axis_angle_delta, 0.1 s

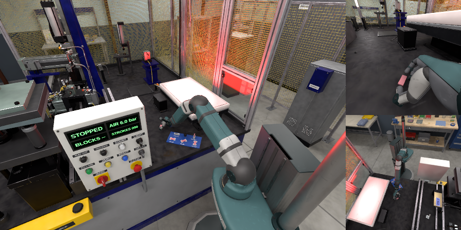R 396 -644 11, 61 -17 -77, -27 -96 -1, 28, tips 16 17 107, 16 77 108, 7 43 75. Base. Camera 357 414 871, -5 -81 -58, -100 7 -1

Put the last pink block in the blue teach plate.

position: 0.0 -1.0 -1.0; rotation: -0.91 -0.41 -0.06 0.2; gripper: 2.8; thumb: 0.0 0.0 0.0; index: 0.0 0.0 0.0; middle: 0.0 0.0 0.0
base: 0.0 0.0 0.0
